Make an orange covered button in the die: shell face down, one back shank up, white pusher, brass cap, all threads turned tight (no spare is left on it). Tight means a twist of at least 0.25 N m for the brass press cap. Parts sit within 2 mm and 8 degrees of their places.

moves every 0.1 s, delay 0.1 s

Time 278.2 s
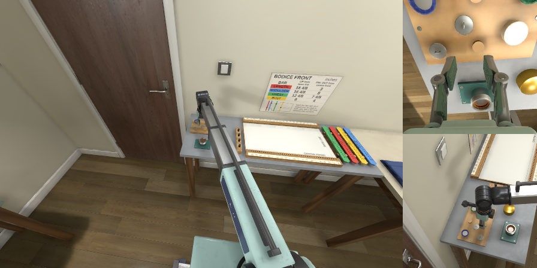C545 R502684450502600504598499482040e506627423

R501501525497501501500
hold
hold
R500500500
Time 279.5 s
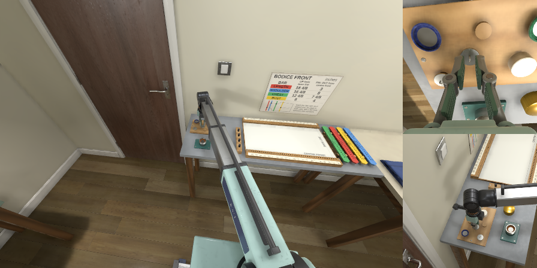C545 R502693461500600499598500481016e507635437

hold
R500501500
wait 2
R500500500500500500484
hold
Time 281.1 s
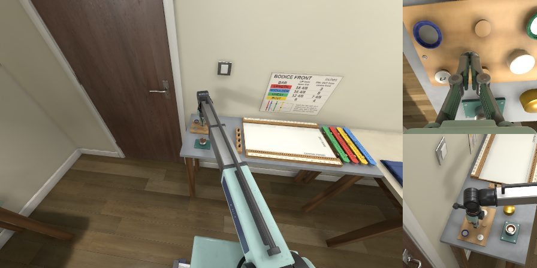C545 R502689460500600500598500482003e507634436

R500475459500486500500
R500486449500482500500
R500494443500480500500
R500497440500479500500
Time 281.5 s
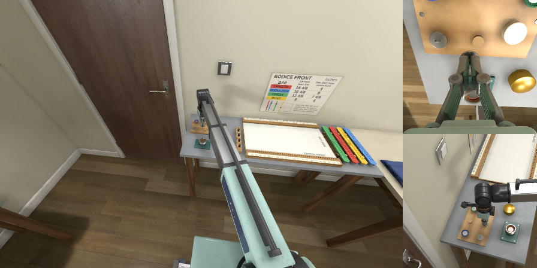C545 R502681446500600500600500499003e507625424

R499498439499479500500
R499499441499480500500
R500499450499483500500
R500499461500486500500
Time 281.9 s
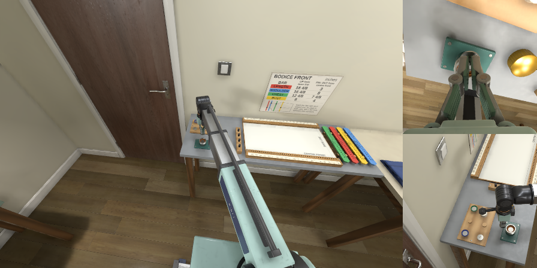C545 R502680425500600500597500524003e507624403

R500499477
R500500489500496500500
hold
hold
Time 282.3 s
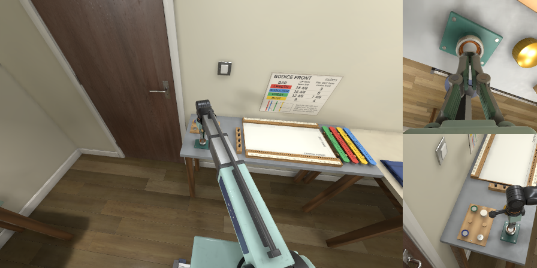C545 R502680417500600500594500534003e508624392

hold
R499510501
R499518501
R499522501
R500518500
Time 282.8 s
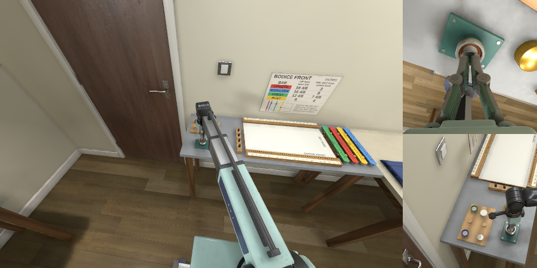C545 R502684417500600500594500534003e508626393

R500511500
R500506500
hold
R500501500
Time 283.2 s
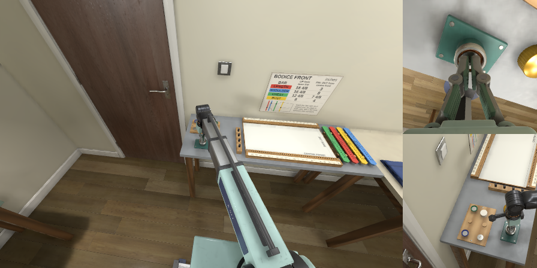C545 R502688417500600500594500534003e507631393

hold
hold
R500500500500500500510
R500500500500500500507
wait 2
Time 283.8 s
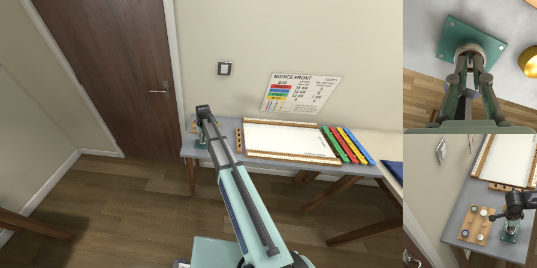C545 R502688417500600500594500534016e507631393

hold
hold
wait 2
R504489506500499500539
R508479514500498500500
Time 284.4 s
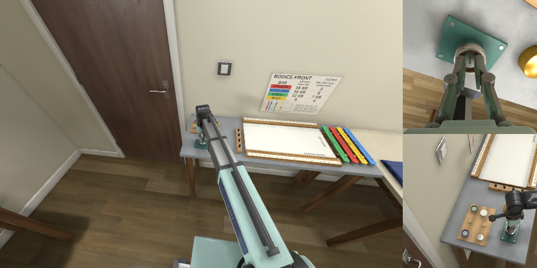C545 R502688417500600500594500534013e507631393

R516480530500495500500
R523489543500493500500
R528498552500491500500
R530501554500491500500
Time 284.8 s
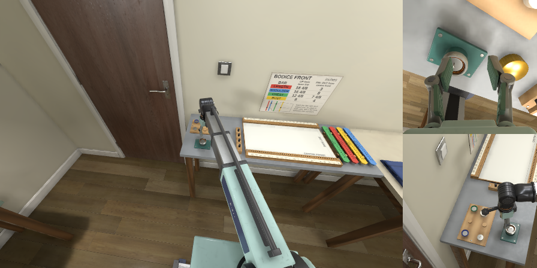C545 R506682425500600500592500538052e511626401

R530501554500491500500
R529501552500491500500
R525501545500493500500
R519501535500494500500
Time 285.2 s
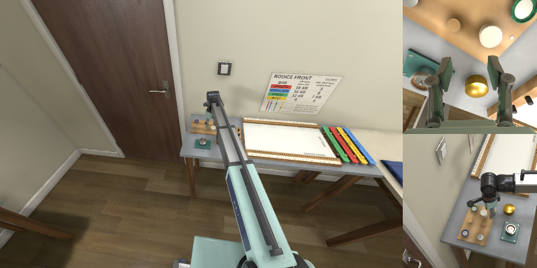C545 R518683446500600500587501550052e520626420

R512500521
hold
hold
hold
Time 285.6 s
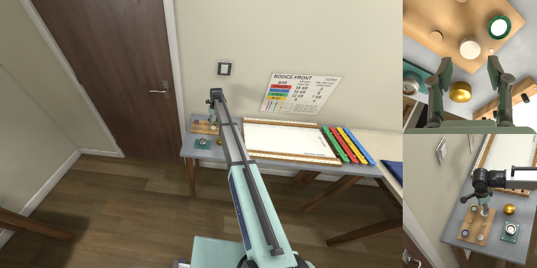C545 R522683454499600499585501553052e525626429

hold
R499510500501505500500
R499519500500510500500
R499524500500511500500
R500522501500509500500
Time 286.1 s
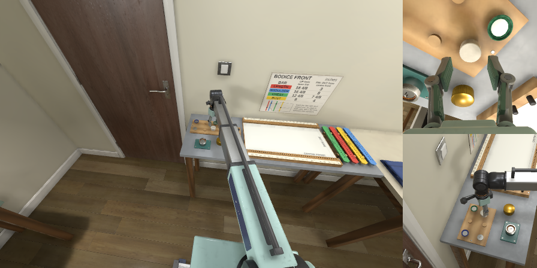C545 R522687454500600500588500547052e525629429

R500520500
R500518500
R500512500
hold
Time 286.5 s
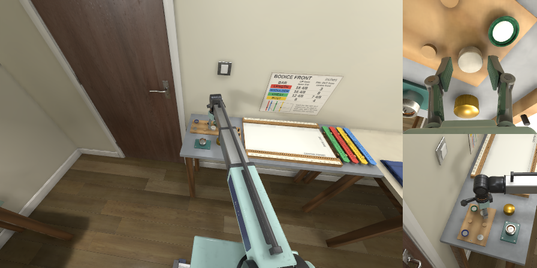C545 R522694454500600500591500542052e525635429

hold
hold
R500500500500500500481
hold
hold
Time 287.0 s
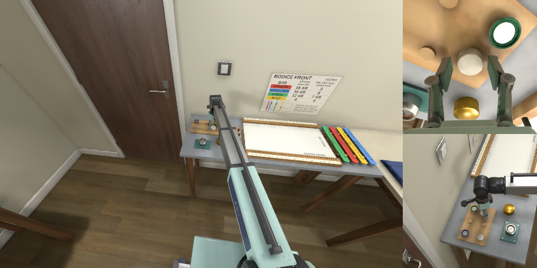C545 R522694454500600500591500542052e525636429

hold
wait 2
R499486499
R498473497
R494463488500496500500
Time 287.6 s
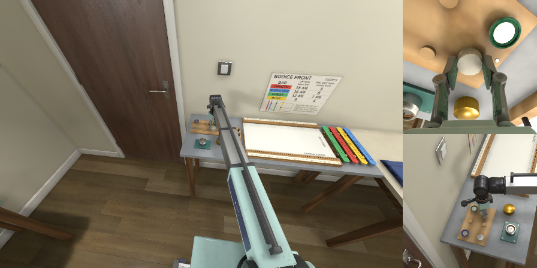C545 R522694454500600500591500542036e525636429

R489464478500492500500
R482474466500486500500
R477485458500483500500
R474494452500481500500
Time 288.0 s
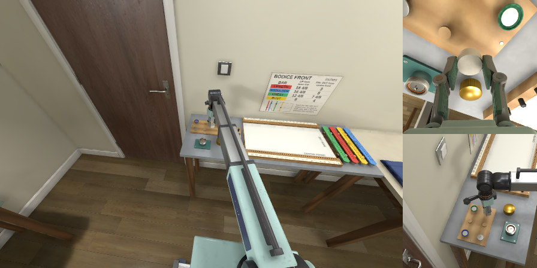C545 R518681447500600500587500549036e522625422

R473498449500480500500
R472498448500480500500
R474498450500480500500
R477499458499483500500
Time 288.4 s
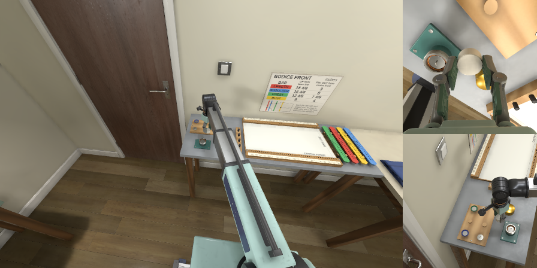C545 R509680430500600500573500568036e514624405

R482499467499487500500
R489500481499492500500
hold
R499500498
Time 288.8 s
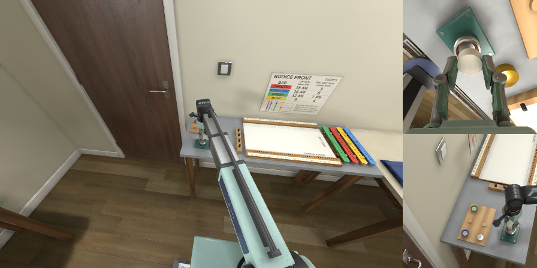C545 R502679417500600500560500580036e508624393

hold
hold
R500508500
R500516501
R500520501
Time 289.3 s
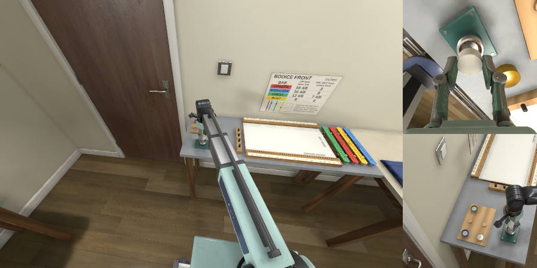C545 R502680417500600500559500581036e508624393

R500517500
R500511500
R500506500
hold
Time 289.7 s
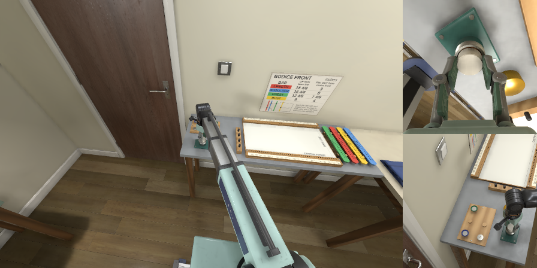C545 R502686417500600500559500581036e508629393

hold
hold
R500501500500500500511
hold
hold
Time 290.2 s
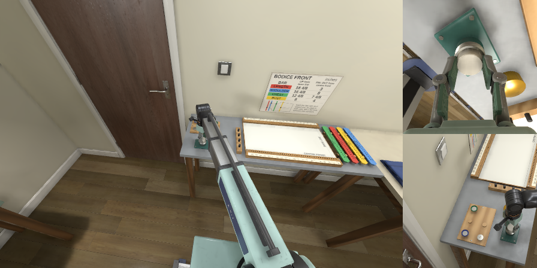C545 R502687417500600500559500581036e508630393

hold
hold
hold
R503487500500499500529
R509477501500497500500
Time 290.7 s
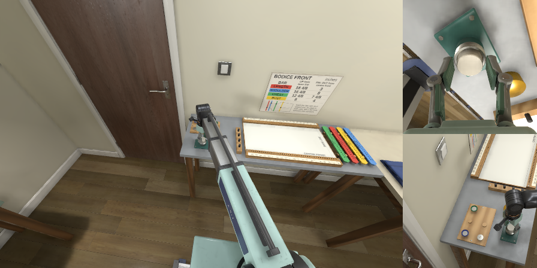C545 R502687417500600500559500581048e508630393

R522478503500491500500
R534489505500484500500
R543501507500480500500
R546505507500478500500
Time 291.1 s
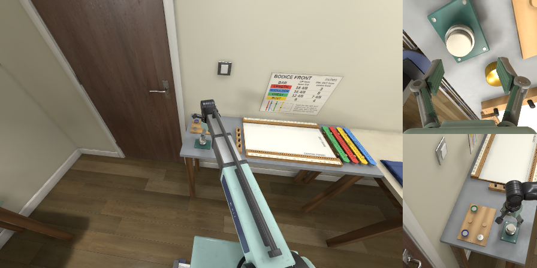C545 R508681418500600500551500586076e513624394

R547507507500478500500
R546507507500479500500
R540506506500482500500
R532505505500486500500
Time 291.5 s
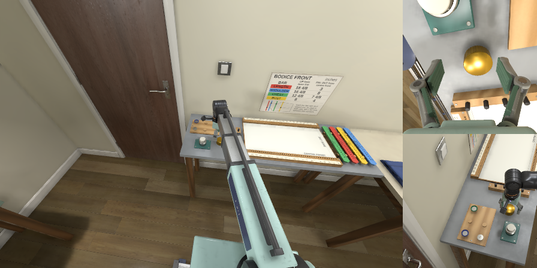C545 R526683420500600500524501597076e527626396

R519503503501491499500
R509501502
hold
R501499500500500500500
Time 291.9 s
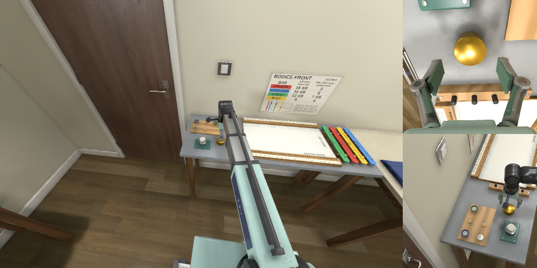C545 R533684421500600500514500599076e534627396

R500500500
R500502500
R499511500
R499521500
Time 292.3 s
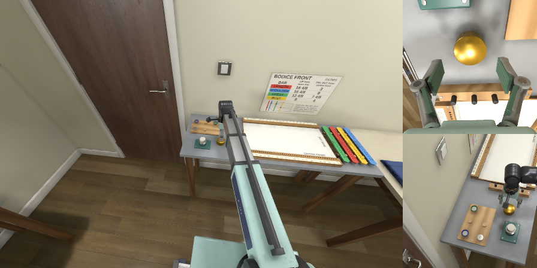C545 R533684422500600500514500599076e534627397

R499525500
R500525500
R500521500
R500519500
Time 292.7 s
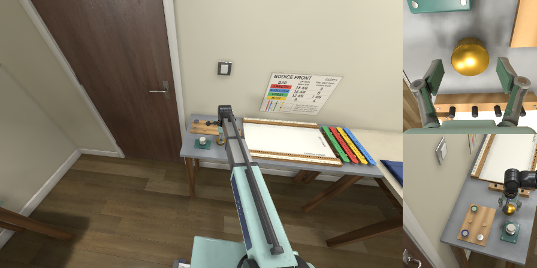C545 R533693421500600500514500599077e534634397

R500513500
hold
hold
hold
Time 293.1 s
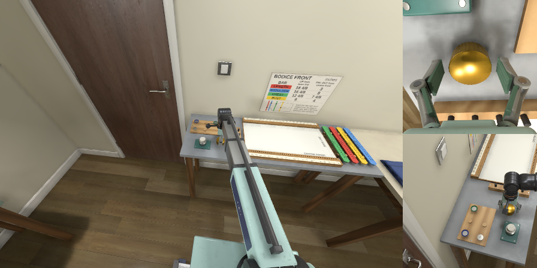C545 R533697422500600500514500599077e534638397

R500500500500500500469
hold
hold
hold
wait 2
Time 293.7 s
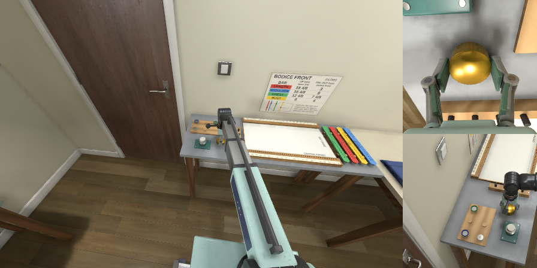C545 R533697422500600500514500599058e534638397

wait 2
R500485500
R498470499
R490458498500497500500
R479457496500494500500
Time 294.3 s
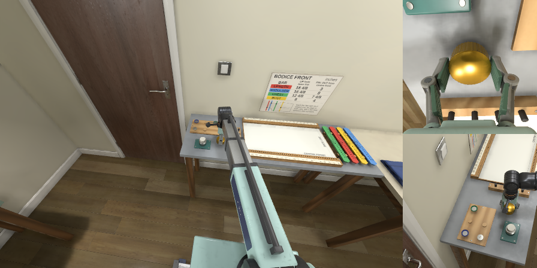C545 R533694421500600500514500599058e534635396

R465467495500488500500
R454479493500483500500
R446490491500480500500
R443495491500480500500
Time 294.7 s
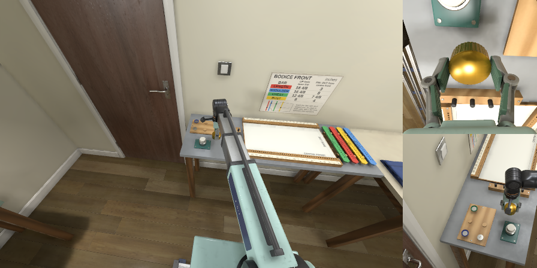C545 R524681420500600500505500600058e525624395

R449497492500482500500
R460498493500486500500
R477499496500492501500
R490499498
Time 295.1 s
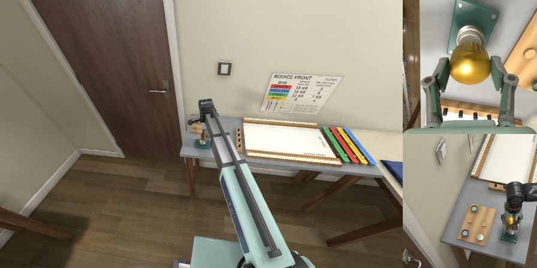C545 R504679417501600500479500598058e510623393

hold
R499499500
hold
R500501500
R500508500
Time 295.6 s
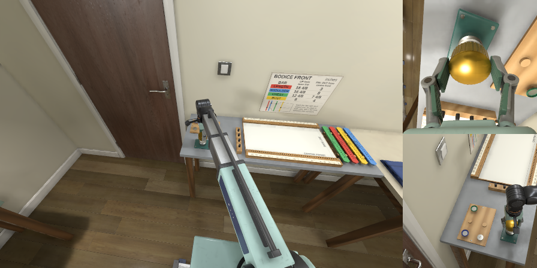C545 R502679417500600500477500597058e508623392

R499517501
R499520501
R499518500
R500511500
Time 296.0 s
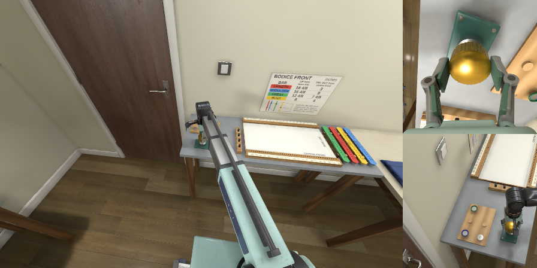C545 R501684417500600500477500597058e507627393

R500505500500501500500
R500502500500509500500
R500502500500521499500
R500501500500538500500
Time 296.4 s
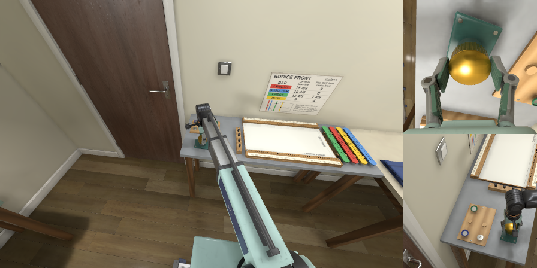C545 R501686417500600500479500598058e508630393

R500501500500552500500
R500501500500561500500
R500501500500564500500
R499501499500564500500
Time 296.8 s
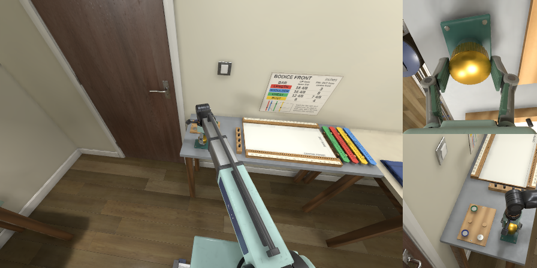C545 R502686417500600500534500594058e507630393

R499501499500564500500
R499501499500564500500
R499501499500564500500
R499501499500564500500
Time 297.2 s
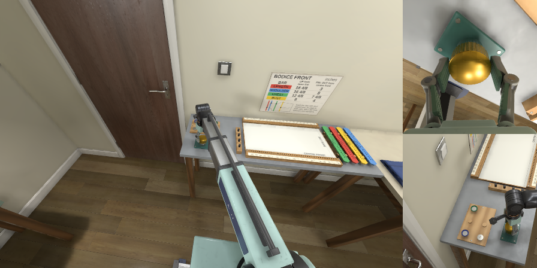C545 R501687417500600500586500552058e507630393

R499501499500564500500
R499501499500564500500
R499501499500564500500
R498501499500564500500
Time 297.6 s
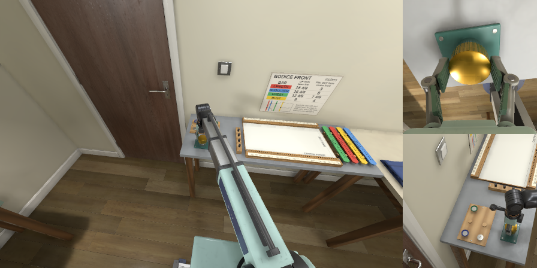C545 R502687417500600500595500467058e507630393

R498501499500564500500
R498501499500564500500
R498501499500564501500
R498501499500564501500
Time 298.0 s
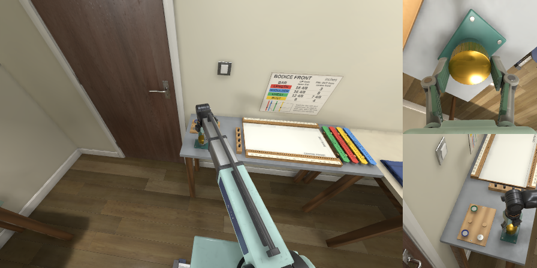C545 R502687417501600500544500410058e507630393

R498501499500564501500
R497501500500564500500
R497501500500564500500
R497501500500564500500
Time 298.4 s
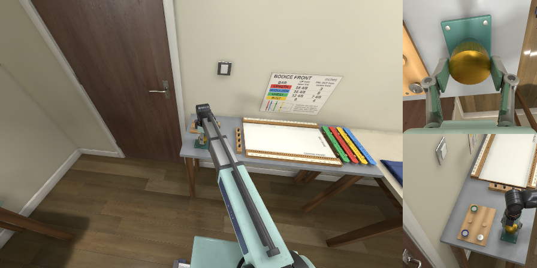C545 R502687417500600500478500402058e507630393

R498501500501561500500
R498501500501542500500
R498501501501522500500
hold
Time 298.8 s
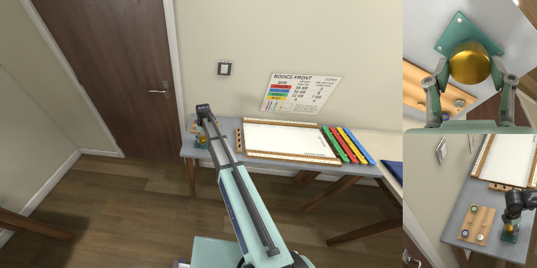C545 R502687417500600499414500448058e507630393

hold
hold
R498502501501499500510
R498502501501499500508
hold
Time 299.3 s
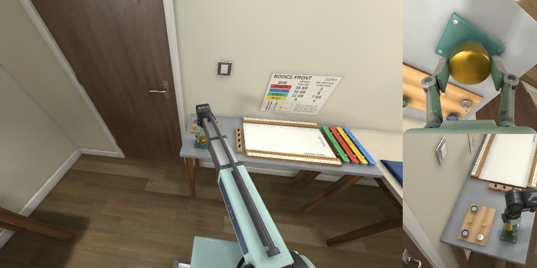C545 R502687417500600499411500454058e508630393

hold
R500499500500496500500
R500499500500478500500
R500500500500457500500
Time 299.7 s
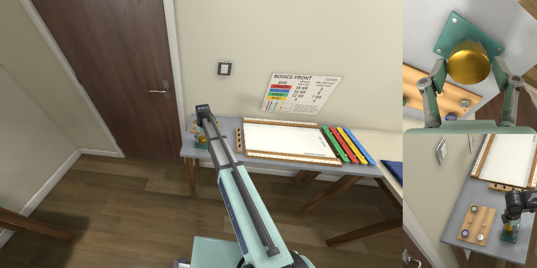C545 R501687417500600500412500453066e507630393

R500500500500442500500
R500500500500437500500
R500500500500436500500
R500500500500436500500
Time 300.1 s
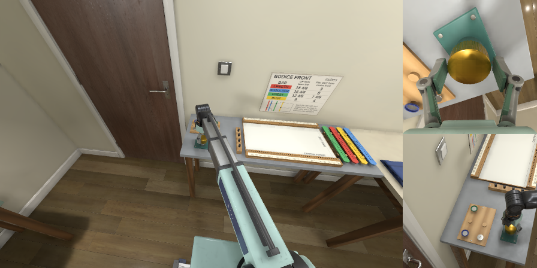C545 R501687417500600500454500411066e507630393

R500500500500436500500
R500500500500436500500
R500500500500435500500
R500500500500435500500
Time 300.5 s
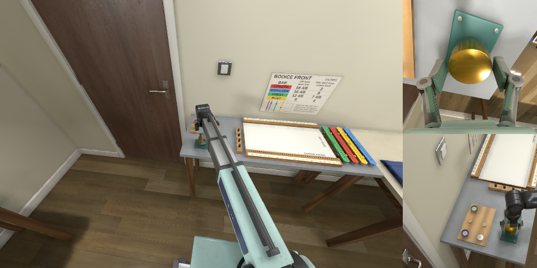C545 R501687417500600500520500402066e507630393

R500500500500435500500
R500500500500436500500
R500500500500436500500
R500500500500436500500
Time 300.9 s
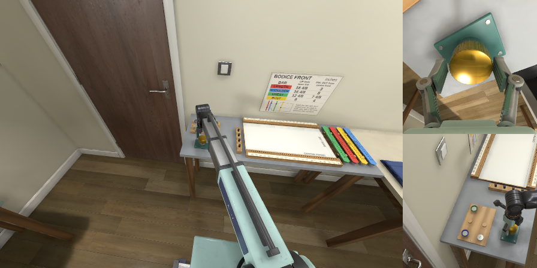C545 R501687417500600500589500454066e507630393

R500500500500435500500
R500500500500435500500
R500500500500435500500
R500500500500436500500
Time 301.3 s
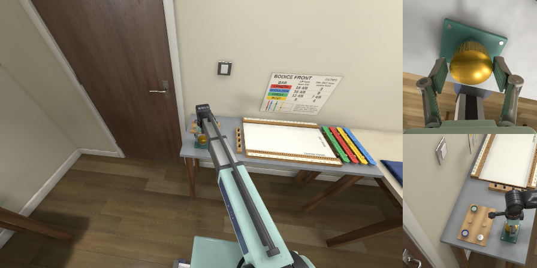C545 R501687417500600500595500530066e507630393

R500500500500436500500
R500500500500436500500
R500500500500435500500
R500500500500435500500
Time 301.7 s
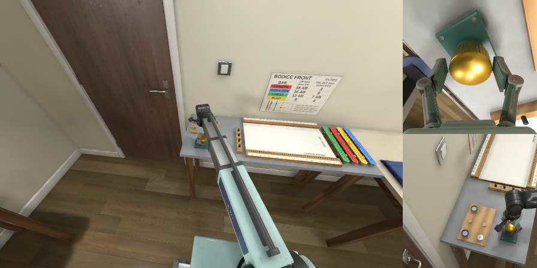C545 R501687417500600500547500588066e507630393

R500500500501435500500
R500500500501436500500
R500500500500436500500
R500500500500439500500
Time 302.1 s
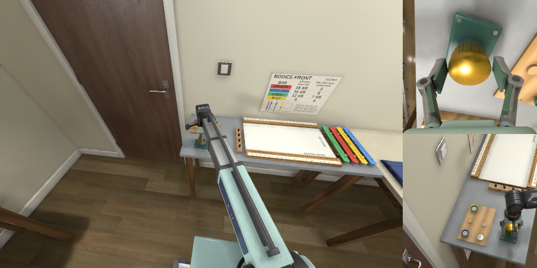C545 R501687417500600500470500595066e507630393

R500500500500457500500
R500500500500478500500
hold
R500500500500499500479
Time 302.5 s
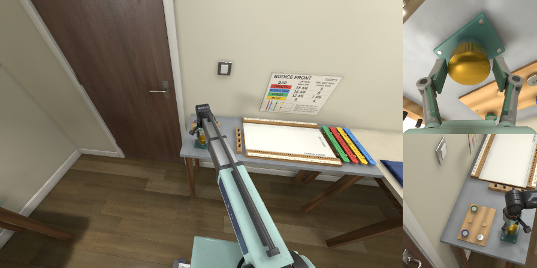C545 R501687417500600500425500566066e507630393

hold
hold
hold
R499501500500504500500
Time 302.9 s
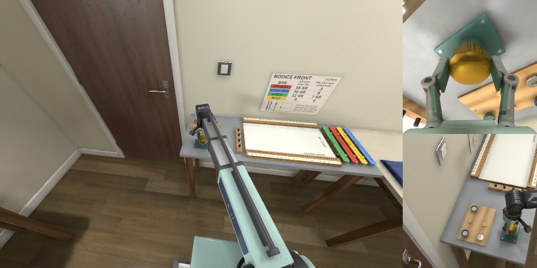C545 R502687417500600500423500564058e507630393

R499501500500522500500
R499501500500542500500
R499501500500557500500
R499501500500563500500
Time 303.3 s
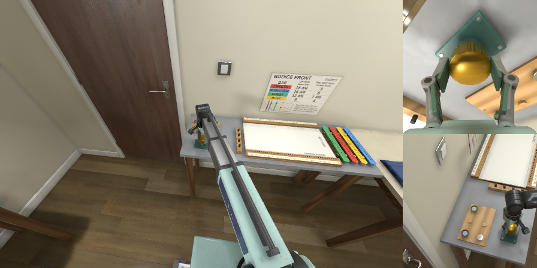C545 R501687417500600500439500579058e507630393

R499501500500565500500
R499501500500566500500
R499501500500565500500
R499501500500565500500
